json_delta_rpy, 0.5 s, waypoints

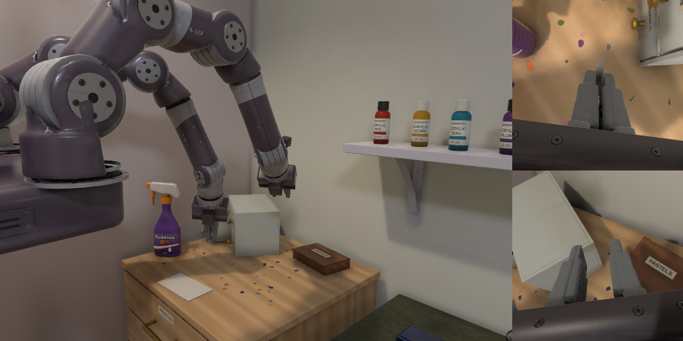R 644 -99 214, 71 39 -59, 48 -88 -1, 28. L 517 51 88, 32 33 -89, 62 -78 -7, 7. Camera -141 -693 436, 74 65 -16, 66 -75 1

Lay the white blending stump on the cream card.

{"right": {"position": {"x": 0.0, "y": 0.1, "z": 0.0}}, "left": {"position": {"x": -103.8, "y": -44.0, "z": -34.7}, "rotation": {"roll": -1.7, "pitch": -0.6, "yaw": 15.2}, "grip": 0.07}}
